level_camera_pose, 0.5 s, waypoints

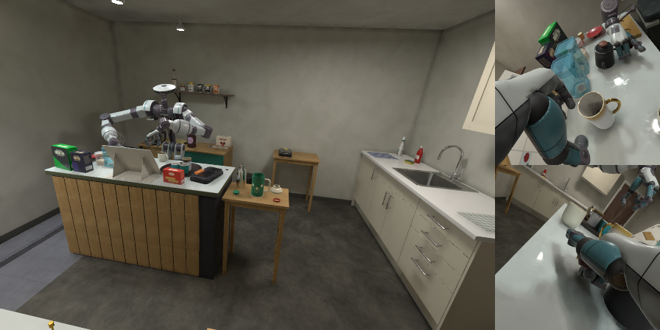R -1167 760 2202, 33 94 -8, 90 -34 -27, 0, tips 85 118 97, 31 57 94, 7 61 83. L -852 546 2013, 1 100 -1, 98 -1 18, 35, tips 23 -20 140, 23 -96 141, 8 -54 93. Base. Camera 753, 2 32 95, 100 -6 0
R208690800533594492590466473000t500500500i500500500m500500500 L287637753501600499598499518035t500500500i500500500m500500500 B500500500

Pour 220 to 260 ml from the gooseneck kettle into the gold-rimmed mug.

R210684800540591489587458474000t498501501i500499495m500501495
